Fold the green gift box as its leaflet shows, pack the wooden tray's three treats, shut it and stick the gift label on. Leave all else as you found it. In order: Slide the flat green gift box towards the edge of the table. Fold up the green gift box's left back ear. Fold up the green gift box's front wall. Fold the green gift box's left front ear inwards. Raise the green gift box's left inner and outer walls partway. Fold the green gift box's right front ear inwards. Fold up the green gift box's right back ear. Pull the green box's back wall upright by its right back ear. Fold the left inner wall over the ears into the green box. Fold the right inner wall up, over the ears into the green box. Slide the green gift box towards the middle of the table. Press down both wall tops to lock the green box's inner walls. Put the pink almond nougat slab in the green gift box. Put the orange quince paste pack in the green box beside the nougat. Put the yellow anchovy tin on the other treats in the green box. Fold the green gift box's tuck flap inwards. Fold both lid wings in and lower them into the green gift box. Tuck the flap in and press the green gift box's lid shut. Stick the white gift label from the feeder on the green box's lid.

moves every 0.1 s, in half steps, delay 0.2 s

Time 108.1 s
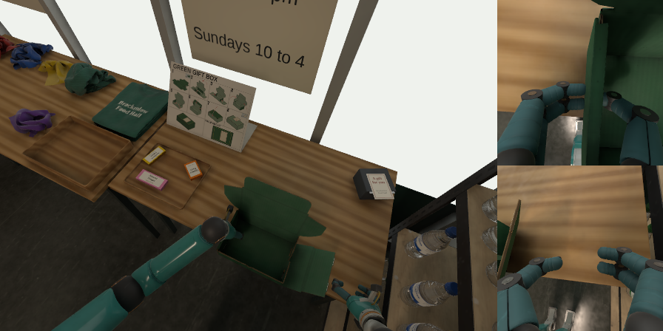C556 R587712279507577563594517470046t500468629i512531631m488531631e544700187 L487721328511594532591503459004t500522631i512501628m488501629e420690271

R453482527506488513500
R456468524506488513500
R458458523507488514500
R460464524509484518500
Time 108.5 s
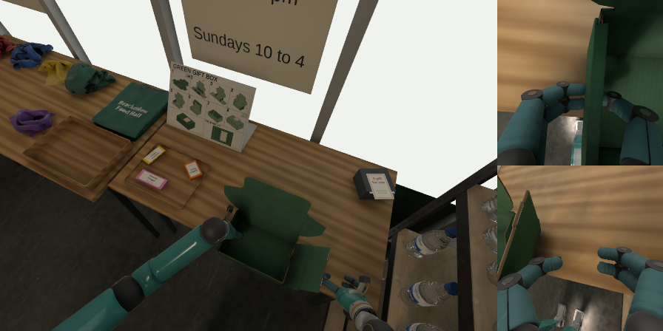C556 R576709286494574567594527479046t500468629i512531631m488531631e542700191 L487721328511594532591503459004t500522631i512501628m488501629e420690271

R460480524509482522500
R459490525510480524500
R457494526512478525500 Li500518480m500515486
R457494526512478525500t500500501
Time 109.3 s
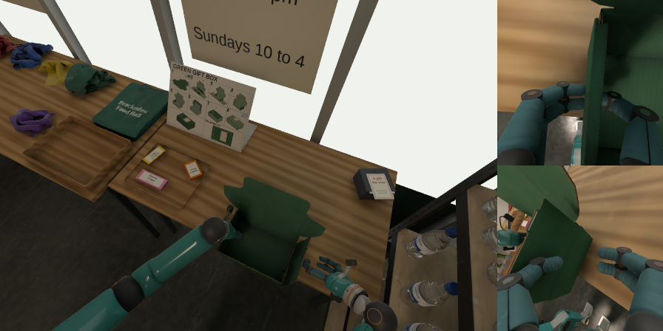C556 R557702297453554569581557511045t500468630i512531631m488531631e540696202 L487721328511594532591503459004t500522631i512501628m488501629e420690271

R443510525502498504500
R456516519496510491500
R465520510490518480500t500499500
R474522506488522475500
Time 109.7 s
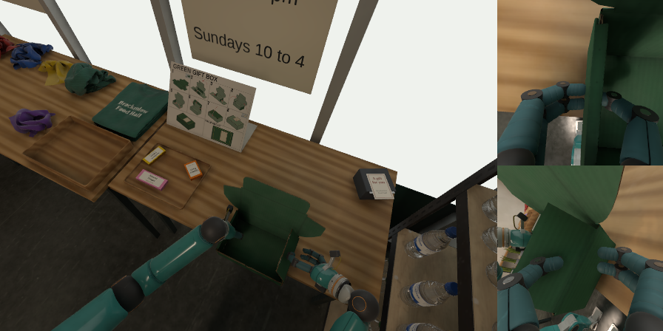C556 R545703303446549568577561517044t500469629i512531631m488531631e535696206 L486721328511594532591504459004t500521631i512501628m488501629e420690271

R479526503487522473500t500497501
R483526502487524473500t500496502
R488526497487524473500
R491526495487524473500
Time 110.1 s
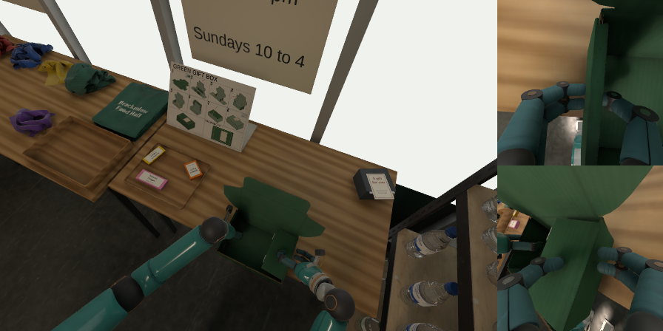C556 R540708304467563570588547499045t500469628i512531631m488531631e528700203 L486721328511594532591504459004t500522631i512501628m488501629e420690271

R495526494487522473500 Lt500485495i500518479m500516485
R498524496491514482500
Rt500500502
R505508497
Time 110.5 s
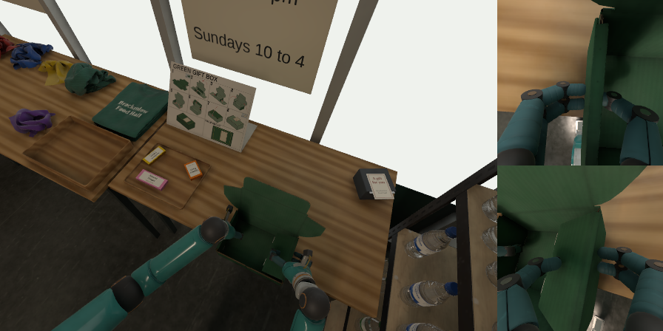C556 R539711303490573568594530482048t500466629i512531631m488531631e522702201 L486721328511594532591504459004t500522631i512501628m488501629e420690271

Rt500502501
R503506496498502496500t500501501i500495500m500496500
R501516493490506494500t500501500m500495500
R499528489482512491500i500499500m500499500
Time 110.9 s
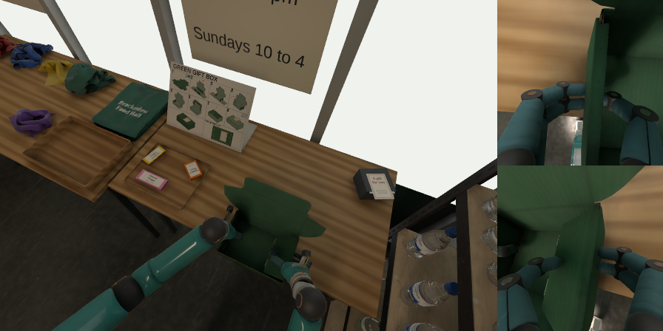C556 R539712303491573568594529481048t500466630i512531631m488531631e521703201 L487721327511594532591503459004t500522631i512501628m488501629e420690271

R501530493477514489500t500505499i500499499m500499499
R504524500474514488500
R509518505474512488500t500505498i500497499m500497499
R511516504474512488500t500506498i500495499m500496499
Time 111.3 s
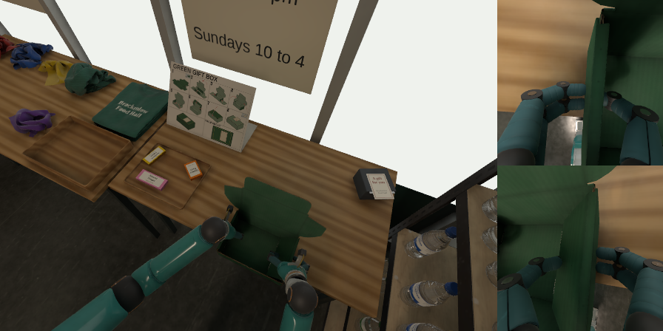C556 R539717302501582558593520470043t500468630i512528631m488528630e520702203 L487721327511594532591503459004t500522631i512501628m488501629e420690271

R512512503474512488500m500495499
R512510501474510488500t500505499i500496499
R512508501477508489500t500505499i500496499m500496499
R510506502481508489500t500505499i500496499
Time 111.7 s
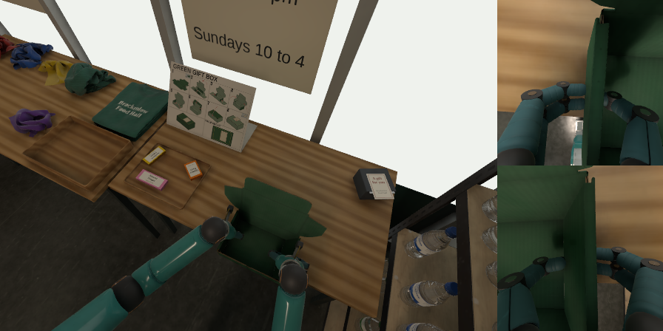C556 R541720302513591540591505460034t500473628i512524630m488524629e520698210 L487721327511594532591503459004t500522631i512501627m488501629e420690271

R509504500487506491500t500505499i500496499m500496499
Rt500505499i500496499m500496499
R502500499499500498500t500506499i500496500m500495500
R502500499t500506499i500495500m500495500 Lt500483493
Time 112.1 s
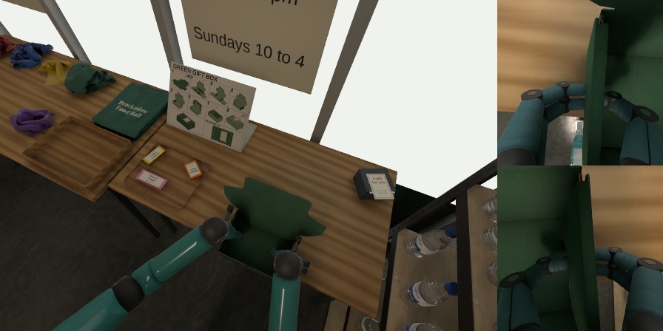C556 R543722302520594528589494455026t500477628i512520629m488520628e521693216 L487721327511594532591503459004t500522631i512501627m488501629e420690271

R500500500500500500500t500507498i500495500m500495500 L500500500
Rt500508497i500494499m500495499
R504502498498500496500t500509496i500493498m500494498 Lt500481492i500516484
R505502497t500510496i500493497m500493498
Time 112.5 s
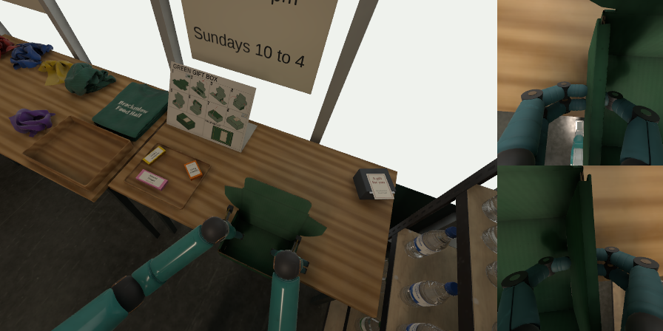C556 R543721302521594528589494455020t500479628i512516629m488517629e521693217 L487721327511594532591503459004t500524633i512502625m488503628e420690271

R505502497t500510496i500492497m500493498
R505500497t500510496i500492497m500493498 L498500501
R505500497t500510495i500492497m500493497
R504498500t500511495i500492497m500493497
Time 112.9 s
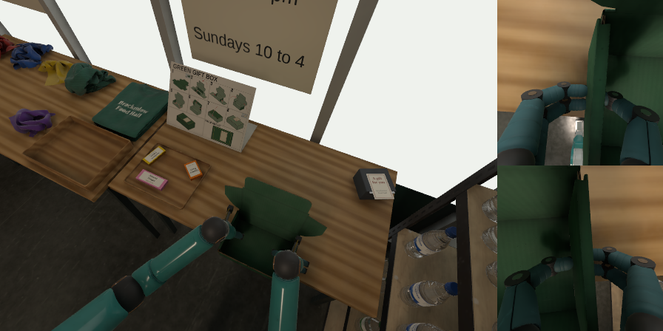C556 R544722301522594527589492455013t500483628i512513628m488513628e521693217 L487721327511594532591503459004t500524633i512502625m488503628e420690271

R504498500501500502500t500511495i500493498m500493498
R504498498502498504500t500510495i500493498m500493498 Lt500481490i500516485m500513487
R504498498503498505500t500511494i500492497m500492498
R504498498t500512493i500491496m500491497
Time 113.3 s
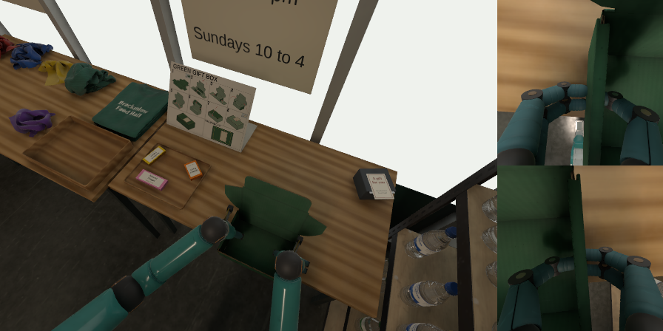C556 R545721301521594527589493455005t500487628i512509628m488509628e522693216 L487721328511594532591503459004t500524633i512502625m488503628e420690271

R502498499502500504500t500514492i500490495m500491496
Rt500515491i500490495m500490495
hold
Rt500515490i500489494 Li500515486
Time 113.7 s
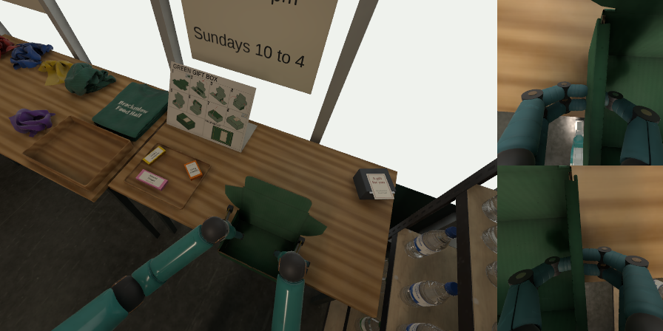C556 R545721301518594529590496456004t500487629i512508629m488508629e522694216 L487721328511594532591503459004t500524633i512502625m488503627e420690271

Rt500516489m500489494
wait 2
Rt500517488i500488493m500488493 B502500500
B510502500
R503500501 Lt500480490i500514488m500513488 B523505500
B538508500
B549510500
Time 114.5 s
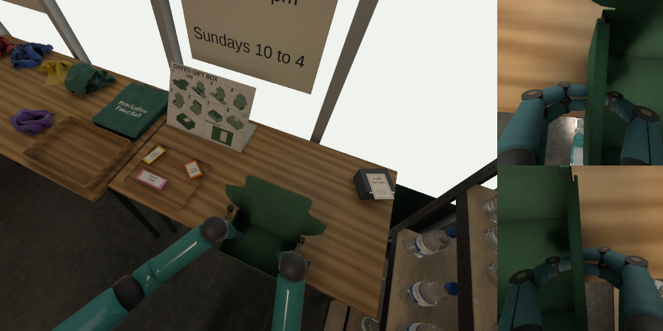C556 R545721302518594529590496456004t500487629i512508629m488508629e523694217 L487720328511594533591503459004t500524632i512502625m488503627e421690272

B556511500
B558511500
B556511500
B550510500
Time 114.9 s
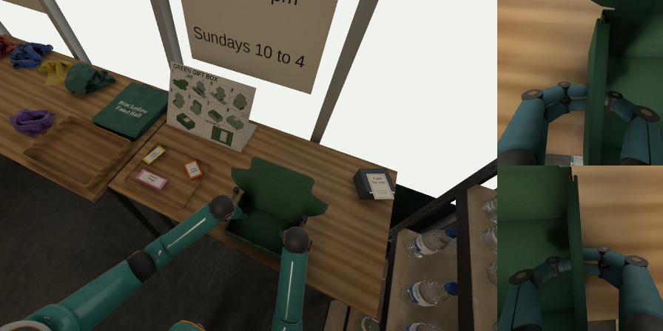C556 R550721322518594529590496456004t500487629i512508629m488508629e528694236 L492721348511594532591503459004t500524633i512502625m488503627e425690292

B540508500
B527505500
B512502500
Lt500480489i500514489
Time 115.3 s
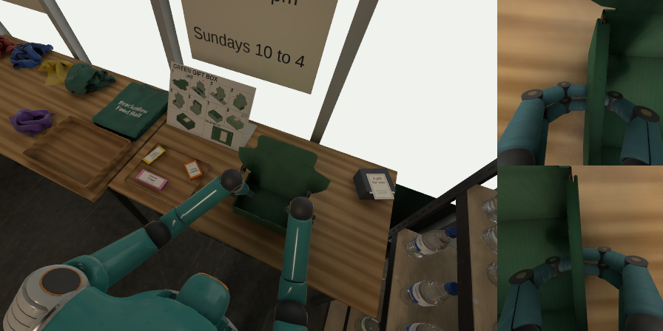C556 R556721344518594529590496456004t500487629i512508629m488508629e533694258 L498721370511594532591503459004t500524633i512502625m488503627e431690313

hold
hold
Rt500518487i500487492
hold
